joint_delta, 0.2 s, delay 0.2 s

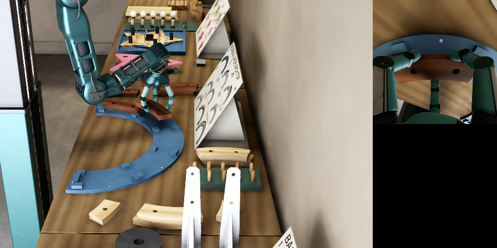R joints -28 3 113 38 -97 121, 338 212 918, 0 1 -100, 13 -99 -1, 63, tips 0 -39 152, 33 19 152, -37 22 152. Torso joints 771. Base. Camera 382 -1664 1788, 3 89 -45, 100 -3 2

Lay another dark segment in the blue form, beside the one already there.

R518490480490531488485t500504499i493500498m512492497 B500500500
